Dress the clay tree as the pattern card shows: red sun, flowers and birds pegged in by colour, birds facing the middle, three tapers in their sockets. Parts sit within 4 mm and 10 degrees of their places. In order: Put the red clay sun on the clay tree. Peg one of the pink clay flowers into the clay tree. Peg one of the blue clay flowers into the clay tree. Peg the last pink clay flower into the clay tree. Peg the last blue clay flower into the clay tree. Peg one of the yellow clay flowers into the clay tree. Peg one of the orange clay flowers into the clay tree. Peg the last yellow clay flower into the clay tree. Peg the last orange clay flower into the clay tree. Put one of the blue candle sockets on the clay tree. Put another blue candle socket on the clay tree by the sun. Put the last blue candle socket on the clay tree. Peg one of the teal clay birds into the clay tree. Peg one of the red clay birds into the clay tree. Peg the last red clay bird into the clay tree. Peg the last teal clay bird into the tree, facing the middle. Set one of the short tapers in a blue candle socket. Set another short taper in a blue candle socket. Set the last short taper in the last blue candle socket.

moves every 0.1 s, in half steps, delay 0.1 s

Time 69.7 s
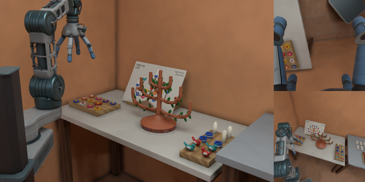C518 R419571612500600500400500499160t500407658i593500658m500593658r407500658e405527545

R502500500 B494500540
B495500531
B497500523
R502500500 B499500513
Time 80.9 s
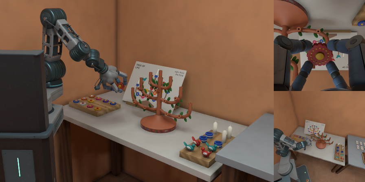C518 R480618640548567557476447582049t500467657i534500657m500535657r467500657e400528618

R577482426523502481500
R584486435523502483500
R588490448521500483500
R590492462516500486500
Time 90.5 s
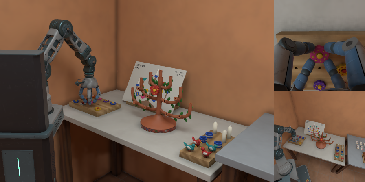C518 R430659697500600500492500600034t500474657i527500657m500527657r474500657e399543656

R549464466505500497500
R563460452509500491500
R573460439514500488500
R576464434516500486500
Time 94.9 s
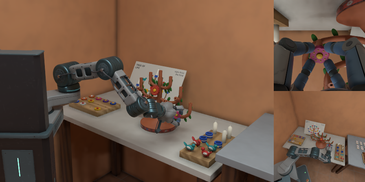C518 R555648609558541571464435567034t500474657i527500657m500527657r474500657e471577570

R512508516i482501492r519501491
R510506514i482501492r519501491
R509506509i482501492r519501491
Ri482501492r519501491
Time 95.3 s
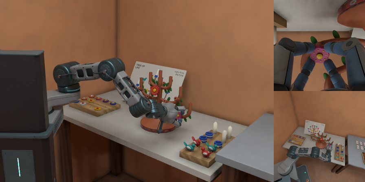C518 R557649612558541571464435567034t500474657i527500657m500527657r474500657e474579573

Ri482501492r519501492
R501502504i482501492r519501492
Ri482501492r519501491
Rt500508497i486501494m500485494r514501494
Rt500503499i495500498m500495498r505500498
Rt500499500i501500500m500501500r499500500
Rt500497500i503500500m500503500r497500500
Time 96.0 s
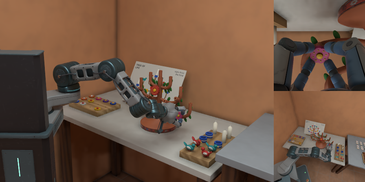C518 R557649612558541570464435567036t500473657i528500657m500528657r473500657e474579573

Rt500495500i505500500m500505500r495500500
hold
Rm500502500
Ri501500500
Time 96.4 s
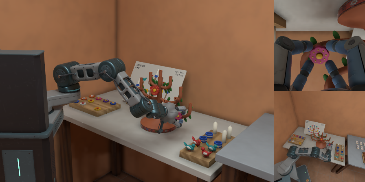C518 R557650612558541571464435567045t500468657i533500657m500533657r468500657e474579573

R499498496t500496500i503500500m500503500r496500500
R488490484i503500500
R473482474
R452474479
R434472495497500504500i501500500m500501500
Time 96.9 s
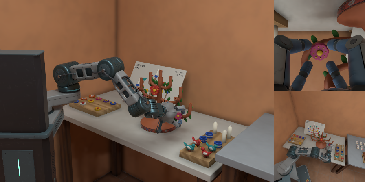C518 R555648609558541570464435567051t500465657i535500657m500535657r465500658e472577571

R417468517491500507500
R406464533486498512500
R403462545482498516500
R406462552479498517500
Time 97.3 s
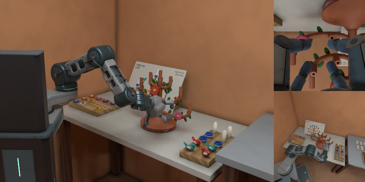C518 R538641611557547568467437571052t500464657i536500657m500536657r464500658e460563577

R409464560477498519500
R412466565477498519500
R413468571477500519500
R417472573477500519500
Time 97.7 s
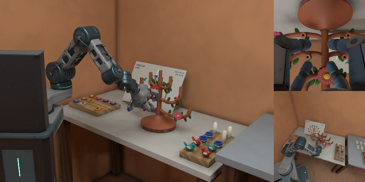C518 R516633625549565558475447581053t500464657i536500657m500536657r464500658e436541600

R420476580477498521500
R424480582477498521500
R425486587477500519500
R429490591477500517500
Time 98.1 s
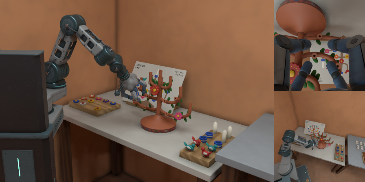C518 R499629642538580546482457589053t500464657i536500657m500536657r464500658e418532617

R434498594477500519500
R438504594477500519500
R442512597477500517500
R446518599477500517500
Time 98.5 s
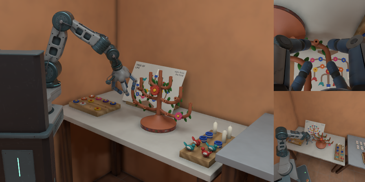C518 R486629659528590534487468594053t500464657i536500657m500536657r464500658e410531625

R450526600479500517500
R456532599479500517500
R460540595477500517500
R462548596477500517500
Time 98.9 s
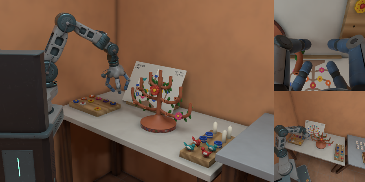C518 R474635682514598517490484598053t500464657i536500657m500536657r464500658e413537641

R467554594480500515500
R471560591484498516500
R476564586488498511500
R481564576493500507500
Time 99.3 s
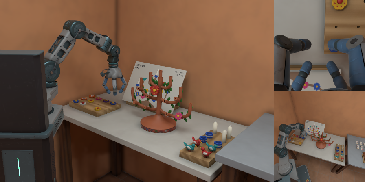C518 R468646700503600504491497600053t500464657i536500657m500536657r464500658e419546655

R486554557
R493542535
R498522518502500498500
hold
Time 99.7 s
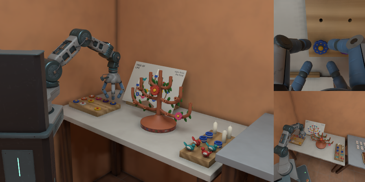C518 R464658712499600500491500600053t500464657i536500657m500536657r464500658e423557665

hold
hold
hold
R502512500
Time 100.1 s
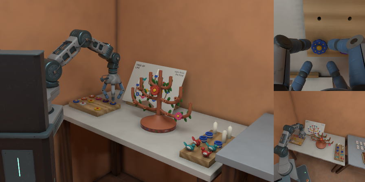C518 R464658713500600500491500600053t500464657i536500657m500536657r464500658e423558665

R502526498
R502534498
R500532500
R500526500
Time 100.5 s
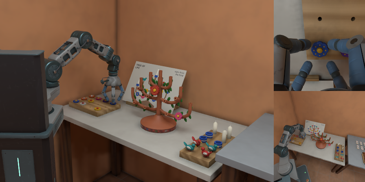C518 R465664713500600500491500600053t500464657i536500657m500536657r464500658e425561667

R500520500
R500512498
R500506500
R500504500
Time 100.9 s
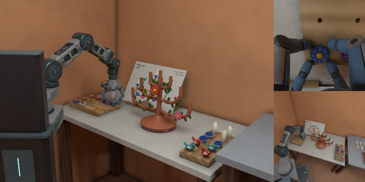C518 R465668713500600500491500600053t500464657i536500657m500536657r464500658e425562667

hold
Rt500505500i495500500m500495500r505500500
hold
Rm500495500r505500500
Rt500505500i495500500m500495500r505500500
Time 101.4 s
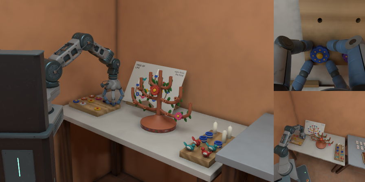C518 R465668713500600500491500600044t500469657i532500657m500532657r468500657e425562668

Rt500505500i495500500m500495500r505500500
Ri495500500m500495500r505500500
Rt500499500i495500500m500499500r505500500
Rt500502499i497500499m500496499r503500499
Rt500507497i490500496m500489496r510500496
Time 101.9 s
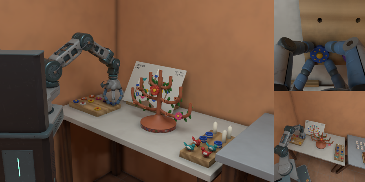C518 R465668713500600500491500600039t500471658i529500658m500529658r472500658e425562667

Rt500512495i483500492m500482492r517500492
R500496500t500512495i481500491m500481491r518500491
R500480498i482500492
R500468500r517500492
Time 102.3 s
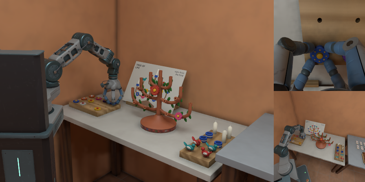C518 R465666713500600500491500600035t500473657i528500657m500527657r473500657e425561667

R500462500m500482492
R501462492
R505458478e487474480
R510452457505500497500
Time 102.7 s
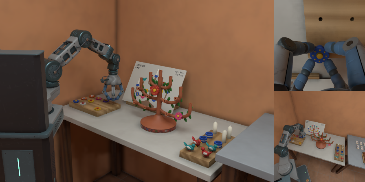C518 R465658711500600500491500600035t500473657i528500657m500527657r473500657e423556664

R515448433511500491500
R520450416516500486500
R523454408519500482500
R523462404521500483500
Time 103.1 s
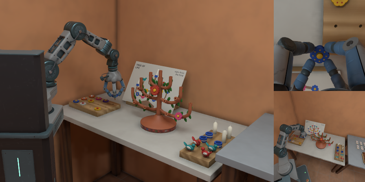C518 R469648697508599510491491599035t500473657i528500657m500527657r473500657e418546654

R526468401523500483500
R530474399523500481500
R532478401521500481500
R536484402521500483500
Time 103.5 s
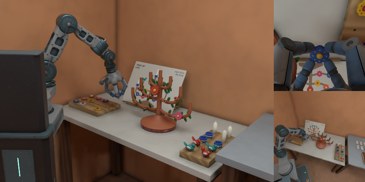C518 R476641674524593528488474596035t500473657i528500657m500527657r473500657e410534633

R540488401523500483500
R542494401523502481500
R546496403523502481500
R549500408523500483500e554514435
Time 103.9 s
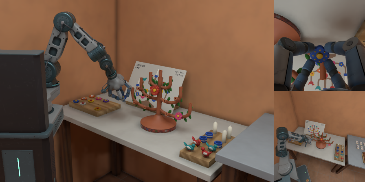C518 R485639653537583543484460590035t500473657i528500657m500527657r474500657e414532621

R553504408523500481500e563526426
R557508411523500481500e572536415
R563510412523500481500
R566512416523500481500
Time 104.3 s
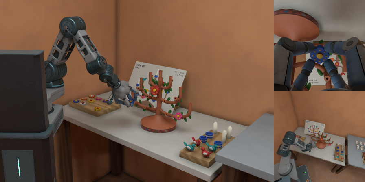C518 R496640636546570554478450584035t500473657i528500657m500527657r473500657e425537608

R569514423525500481500
R576514432525500481500
R584516437523500481500
R586516449519500482500
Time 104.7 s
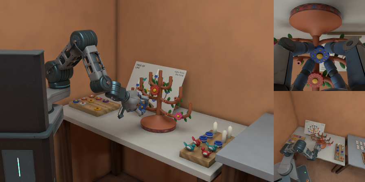C518 R514642618555551566469439573035t500473657i528500657m500527657r474500657e445554583

R588516466514500488500
R579514485509502493500
R560512502
R535508509
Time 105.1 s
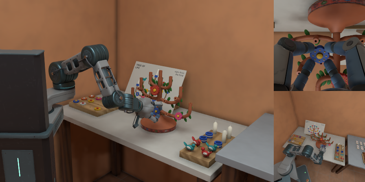C518 R529645613558542569465436568035t500473657i528500657m500527657r474500657e455564576

R515504508
hold
hold
hold
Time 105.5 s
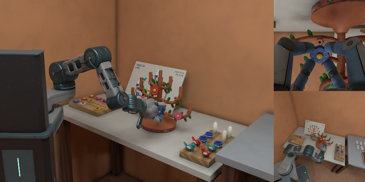C518 R532646614559542569465436569035t500473657i528500657m500527657r474500657e458566576

hold
R511508512502498500500
R521514523
R523516525
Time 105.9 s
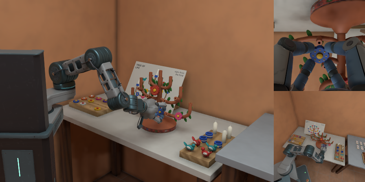C518 R534647616558542570465435568035t500473657i528500657m500527657r474500657e459567577

R515512520500500498500
R512508516
R512508514
R512508516
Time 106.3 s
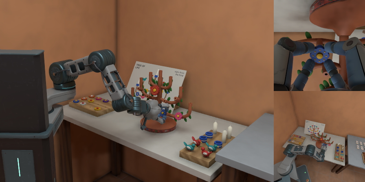C518 R538649621558541570464435568035t500473657i528500657m500527657r474500657e463571579

R512508516500500500500
R512508516
R512510516
R510508514
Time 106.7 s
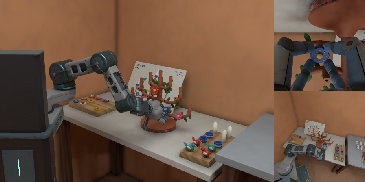C518 R540651624558541570464435567035t500473657i528500657m500527657r474500657e465573581

R509504509
R503502505
hold
hold
Rt500505498i491500496m500490496r509500496
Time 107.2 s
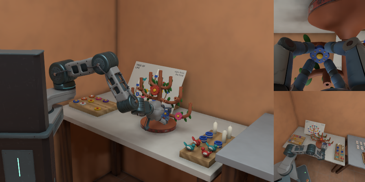C518 R541652625558541570464435568038t500472657i529500657m500529658r472500657e465574582

Rt500499500i501500500m500499500r501500500
Rt500498500i502500500m500502500r498500500
Rt500496500i504500500m500504500r496500500
hold
Rt500498500i502500500
hold
Rt500499500m500501500r498500500
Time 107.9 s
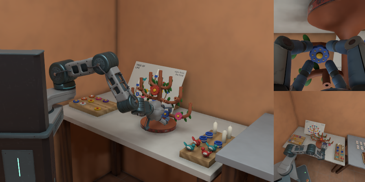C518 R541652626558541570464435567044t500469657i532500657m500532657r469500657e465574582

R495496493t500496500i504500500m500504500r495500500
R485488480
R473484478t500496501
R463486489t500498501
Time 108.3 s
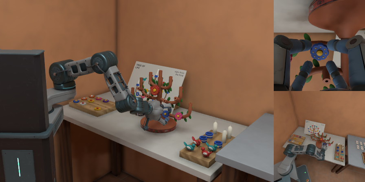C518 R539651623558541570464435568050t500465657i535500657m500535657r465500657e464573581

R448488509497498504500
R430484525493498505500
R414482538489500509500
R408480552484500514500
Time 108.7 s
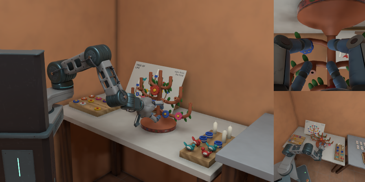C518 R527648625557545569466437570053t500464658i536500657m500536657r464500657e457566582

R411482560481500518500
R414484565479498517500
R418484569479498517500
R421484574479500517500
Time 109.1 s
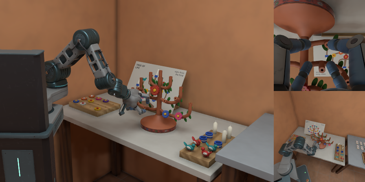C518 R505644640550562561474444579053t500464658i536500657m500536657r464500657e438546601

R422486580479500519500
R426488583477500519500
R430490585477498517500
R431492587479498517500
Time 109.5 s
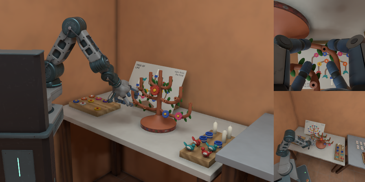C518 R489642657541576550480454587053t500464658i536500657m500536657r464500657e421536619

R433494588479500517500
R437494588477500517500
R439496590477500517500
R439500592479500517500
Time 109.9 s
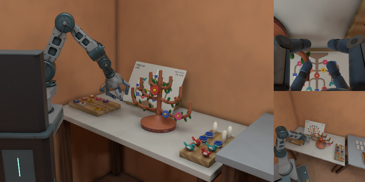C518 R475641676530588537485466593053t500464658i536500657m500536657r464500657e409533632

R441504593480500515500
R443508593480500515500
R443510593479500517500
R445514593479500517500
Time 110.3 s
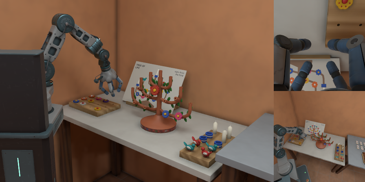C518 R464642693520595525489477597053t500464658i536500657m500536657r464500657e406535641

R447518594480500515500
R447520594480500515500
R447524592482500516500
R447530592484498516500
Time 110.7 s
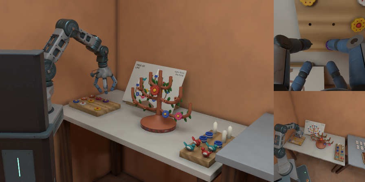C518 R450647715507599508492493599053t500464658i536500657m500536657r464500657e408546661

R449536588486498512500
R450540580491500509500
R459538565
R472534545
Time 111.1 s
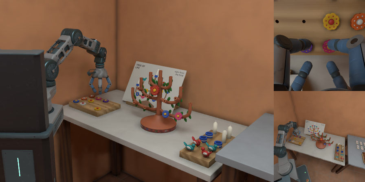C518 R440655732500600499492501600053t500464658i536500657m500536657r464500657e409560674

R485524524502500500500
R495510509
hold
hold
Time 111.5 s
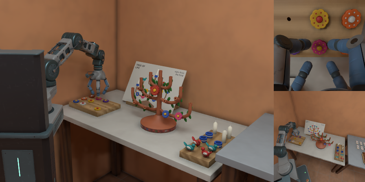C518 R438658735500600500492500600053t500464658i536500657m500536657r464500657e409563677

hold
R500514502
R500526502
R500532502
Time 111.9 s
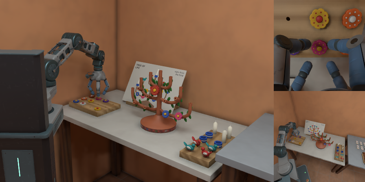C518 R438661736500600500492500600053t500464658i536500657m500536657r464500657e409564677

R500532500
R502526500
R502520498
R500512500
